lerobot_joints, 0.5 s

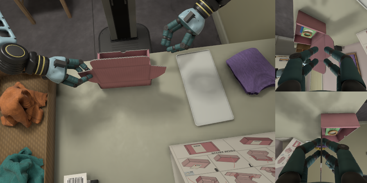R joints 75 46 -82 74 126 -64 -163, 565 -133 926, 3 74 -67, -100 5 1, 0, tips 19 -5 131, 19 7 131, -19 6 131, -19 -6 130. L joints 117 70 -130 113 128 -29 -136, 510 170 972, 38 -68 -63, 88 48 1, 14, tips 19 15 131, 19 -15 131, -19 -15 131, -19 15 131. Torso joints 671. Base. Camera 847 30 1507, -33 2 -94, 12 99 -2
{"right_j1.pos": 74.9, "right_j2.pos": 45.7, "right_j3.pos": -81.7, "right_j4.pos": 73.8, "right_j5.pos": 126.1, "right_j6.pos": -64.1, "right_j7.pos": -162.6, "right_grip.pos": 0, "right_thumb_x.pos": 18.5, "right_thumb_y.pos": -5.4, "right_thumb_z.pos": 130.9, "right_index_x.pos": 18.6, "right_index_y.pos": 7.1, "right_index_z.pos": 130.9, "right_middle_x.pos": -18.6, "right_middle_y.pos": 6.2, "right_middle_z.pos": 131.0, "right_ring_x.pos": -18.6, "right_ring_y.pos": -6.4, "right_ring_z.pos": 130.3, "left_j1.pos": 117.2, "left_j2.pos": 69.7, "left_j3.pos": -129.7, "left_j4.pos": 113.3, "left_j5.pos": 128.0, "left_j6.pos": -28.8, "left_j7.pos": -135.6, "left_grip.pos": 12, "left_thumb_x.pos": 18.6, "left_thumb_y.pos": 15.1, "left_thumb_z.pos": 131.1, "left_index_x.pos": 18.6, "left_index_y.pos": -14.7, "left_index_z.pos": 131.0, "left_middle_x.pos": -18.6, "left_middle_y.pos": -15.0, "left_middle_z.pos": 131.0, "left_ring_x.pos": -18.6, "left_ring_y.pos": 14.8, "left_ring_z.pos": 131.2, "t1.pos": 671.2, "forward.pos": 0.0, "left.pos": 0.0, "turn_left.pos": 0.0}

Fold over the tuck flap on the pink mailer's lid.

{"right_j1.pos": 75.2, "right_j2.pos": 45.9, "right_j3.pos": -81.7, "right_j4.pos": 74.2, "right_j5.pos": 126.1, "right_j6.pos": -64.3, "right_j7.pos": -162.2, "right_grip.pos": 0, "right_thumb_x.pos": 18.5, "right_thumb_y.pos": 17.4, "right_thumb_z.pos": 117.3, "right_index_x.pos": 18.6, "right_index_y.pos": -24.8, "right_index_z.pos": 107.9, "right_middle_x.pos": -18.6, "right_middle_y.pos": -26.7, "right_middle_z.pos": 108.3, "right_ring_x.pos": -18.6, "right_ring_y.pos": 23.5, "right_ring_z.pos": 108.5, "left_j1.pos": 99.2, "left_j2.pos": 54.1, "left_j3.pos": -108.3, "left_j4.pos": 78.0, "left_j5.pos": 144.7, "left_j6.pos": -62.2, "left_j7.pos": -166.5, "left_grip.pos": 12, "left_thumb_x.pos": 18.6, "left_thumb_y.pos": 15.4, "left_thumb_z.pos": 130.9, "left_index_x.pos": 18.6, "left_index_y.pos": -15.2, "left_index_z.pos": 130.8, "left_middle_x.pos": -18.6, "left_middle_y.pos": -15.2, "left_middle_z.pos": 131.1, "left_ring_x.pos": -18.6, "left_ring_y.pos": 14.9, "left_ring_z.pos": 131.1, "t1.pos": 668.1, "forward.pos": 0.0, "left.pos": 0.0, "turn_left.pos": 0.0}
